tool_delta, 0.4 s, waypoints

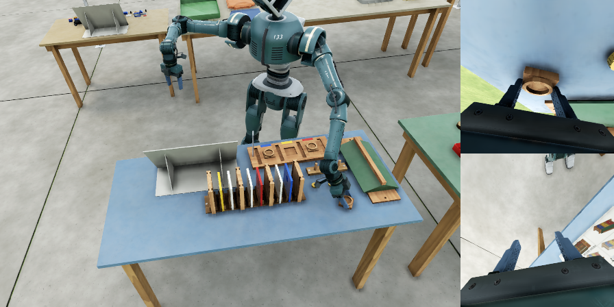R -343 892 1462, 0 100 0, 84 0 -55, 70. L 468 1180 884, 49 84 -24, 43 1 90, 58. Base. Camera 1203, -4 69 72, 100 5 0

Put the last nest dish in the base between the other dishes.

L497500496500500500489 B500500500
